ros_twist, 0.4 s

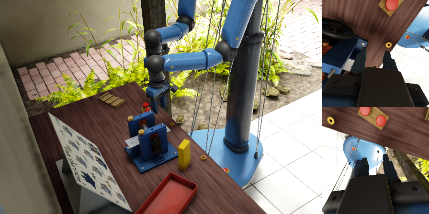R 418 -20 965, 0 0 -100, 50 -87 0, 35. L 495 144 930, 0 0 -100, -96 -28 0, 40. Base. Camera 987 1169 1778, -35 -72 -60, -87 48 -7

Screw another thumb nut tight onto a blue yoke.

right_twist: {linear: {x: 0.000, y: 0.000, z: 0.000}, angular: {x: 0.00, y: 0.00, z: 0.00}}
right_gripper: {position: 0.035}
left_twist: {linear: {x: -0.122, y: 0.006, z: -0.143}, angular: {x: 0.00, y: 0.00, z: 0.53}}
left_gripper: {position: 0.040}
cmd_vel: {linear: {x: 0.000, y: 0.000}, angular: {z: 0.000}}
